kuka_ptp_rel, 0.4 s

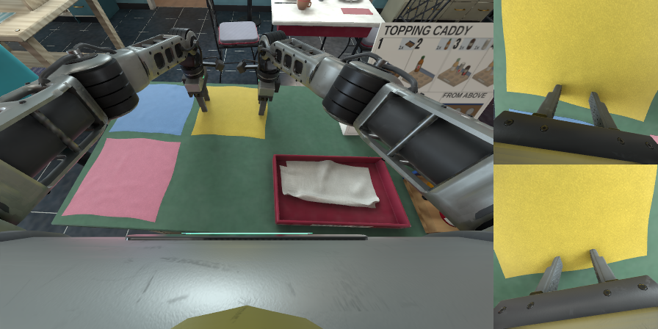R joints 72 -4 -74 24 -110 79 -61, 593 -56 14, 0 7 -100, 100 -4 0, 50. L joints 75 7 -85 23 -95 77 -76, 611 159 14, 0 -7 -100, -100 4 0, 50. Torso joints 408. Base. Head 0 62. Camera 103 0 462, 47 0 -88, 0 -100 0

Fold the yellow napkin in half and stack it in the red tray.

R: PTP_REL {A1 -0.31, A2 0.62, A3 -0.13, A4 1.23, A5 -0.13, A6 -0.07, A7 0.57}
R: GRIP(40.0)
L: PTP_REL {A1 0.11, A2 0.19, A3 -0.08, A4 0.49, A5 -0.08, A6 0.13, A7 0.35}
L: GRIP(39.6)
